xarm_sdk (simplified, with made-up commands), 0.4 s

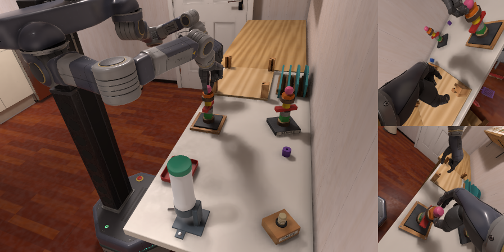R 451 105 171, -1 0 -100, -1 100 0, 35, tips 15 22 124, 24 71 125, 7 72 125, -10 40 66, -21 39 60. L 403 360 153, 9 19 -98, -90 43 0, 30, tips 15 -16 125, 15 -78 126, 6 -43 74, -10 -40 66, -22 -39 59. Base. Camera 719 -700 609, -33 74 -59, 93 36 -8
right.set_servo_cartesian([450.7, 105.1, 171.2, -179.9, -0.4, -179.6])
right.set_gripper_position(310)
right.move_thumb(14.9, 21.6, 124.2)
right.move_index(24.2, 71.4, 125.1)
right.move_middle(6.7, 71.8, 125.2)
right.move_ring(-10.1, 40.1, 66.2)
right.move_little(-21.1, 38.8, 59.7)
left.set_servo_cartesian([402.6, 360.3, 152.7, -180.0, 12.2, -115.2])
left.set_gripper_position(265)
left.move_thumb(14.8, -15.7, 124.5)
left.move_index(15.1, -78.1, 125.8)
left.move_middle(6.4, -43.2, 74.3)
left.move_ring(-9.7, -40.3, 65.8)
left.move_little(-21.6, -39.3, 59.2)
base.move(0.0, 0.0, 0.0)

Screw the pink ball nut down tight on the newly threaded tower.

right.set_servo_cartesian([450.7, 105.2, 171.5, -180.1, 0.0, -133.8])
right.set_gripper_position(309)
right.move_thumb(15.0, 21.1, 124.3)
right.move_index(24.1, 70.6, 125.0)
right.move_little(-20.8, 38.7, 59.7)
left.set_servo_cartesian([402.5, 360.5, 153.2, -180.0, 12.2, -115.2])
left.set_gripper_position(266)
left.move_thumb(15.0, -15.1, 124.5)
left.move_index(15.1, -78.2, 125.8)
left.move_middle(6.4, -43.2, 74.5)
left.move_ring(-9.7, -40.2, 65.8)
left.move_little(-20.8, -38.9, 59.3)
